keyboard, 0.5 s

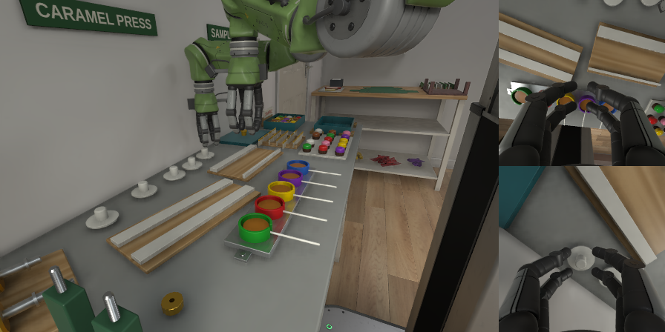R -138 239 801, 0 100 0, 34 0 -94, 31, tips 18 -23 147, 18 23 147, -18 23 147, -18 -23 147. L -11 145 585, 0 100 0, 31 0 95, 14, tips 18 15 147, 18 -15 146, -18 -15 147, -18 15 147. Base. Camera 298, -1 39 92, 100 3 0

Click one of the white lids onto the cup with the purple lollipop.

R> d1 f17 w2 x1 L> a4 f1 s2 q6 z15 thumb 0 8 0 index 0 -9 0 middle 0 -7 0 ring 0 7 1
